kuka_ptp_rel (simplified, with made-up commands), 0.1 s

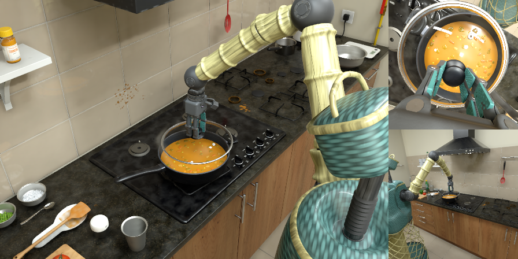R joints 162 29 -19 108 -28 -47 2, 612 -569 194, 1 0 -100, 17 99 0, 43. Torso joints 630. Base. Camera 162 609 1098, 29 -76 -58, -94 -35 -1

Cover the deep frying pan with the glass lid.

PTP_REL {A1 -0.19, A2 -0.47, A3 0.39, A4 0.50, A5 0.20, A6 0.41, A7 0.51}
GRIP(32.9)
